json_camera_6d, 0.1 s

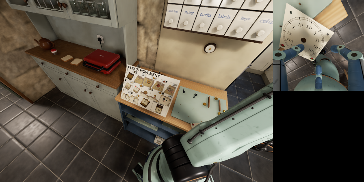R 480 311 606, -4 52 85, -5 85 -52, 73, tips 0 -49 146, 37 22 147, -36 21 146. Base. Camera 1529, 0 -66 -75
{"arm": {"position": [0.480, 0.311, 0.606], "rotation": [0.998, 0.060, 0.005, -0.048, 0.851, -0.523], "gripper": 0.073, "thumb": [0.000, -0.049, 0.146], "index": [0.037, 0.022, 0.147], "middle": [-0.036, 0.021, 0.146]}, "base": [0.000, 0.000, 0.000]}

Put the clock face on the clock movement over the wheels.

{"arm": {"position": [0.482, 0.316, 0.604], "rotation": [0.999, 0.025, 0.019, -0.018, 0.953, -0.302], "gripper": 0.060, "thumb": [0.000, -0.037, 0.146], "index": [0.033, 0.019, 0.147], "middle": [-0.032, 0.018, 0.146]}, "base": [0.000, 0.000, 0.000]}
